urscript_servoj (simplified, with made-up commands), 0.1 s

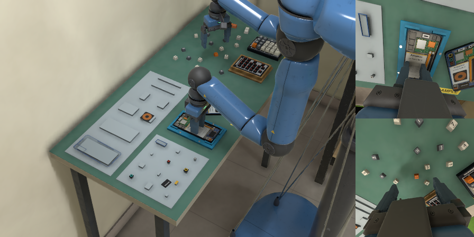R joints 2 26 78 0 -104 28, 587 -235 967, 0 0 -100, -50 -87 0, 94. L joints -8 -6 112 0 -106 12, 389 173 923, 0 0 -100, 7 -100 0, 30. Torso joints 794. Base. Camera -252 1144 2128, 42 -57 -71, -80 -60 0
right: servoj([0.0385, 0.4565, 1.3565, 0.0018, -1.8160, 0.4863])
right: rq_move(0)
left: servoj([-0.1334, -0.1067, 1.9565, 0.0006, -1.8496, 0.2062])
left: rq_move(174)
set_torso([0.794])
set_base([0.000, 0.000, 0.0000])

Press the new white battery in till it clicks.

right: servoj([0.0380, 0.4589, 1.3593, 0.0015, -1.8213, 0.4867])
left: servoj([-0.1348, -0.1133, 1.9585, 0.0012, -1.8494, 0.2078])
set_torso([0.793])
